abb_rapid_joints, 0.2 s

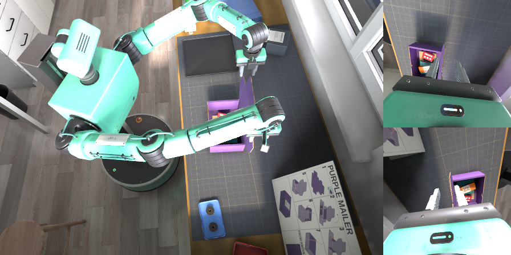R joints 111 -4 -101 31 111 -102 -76, 755 -14 245, -1 0 -100, -93 -36 1, 38. L joints 109 41 -87 82 103 -107 -25, 645 270 245, 0 -1 -100, 93 37 0, 41. Torso joints 477. Base. Camera 700 -398 1101, -21 37 -90, 94 33 -8
T_ROB_R: MoveAbsJ [110.9,-3.6,-101.2,30.9,111.4,-101.6,-76.5], vmax, fine, tool0;
T_ROB_R: g_MoveTo 38.0;
T_ROB_L: MoveAbsJ [109.2,40.8,-87.0,81.6,102.5,-106.7,-25.4], vmax, fine, tool0;
T_ROB_L: g_MoveTo 40.9;
Set_torso [477.4];
Set_base [0.0,0.0,0.0];

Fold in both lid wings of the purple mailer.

T_ROB_R: MoveAbsJ [110.6,-2.1,-101.0,34.3,111.3,-100.6,-74.8], vmax, fine, tool0;
T_ROB_L: MoveAbsJ [108.6,41.3,-86.9,82.6,102.5,-106.4,-24.8], vmax, fine, tool0;
Set_base [-0.1,0.0,0.0];
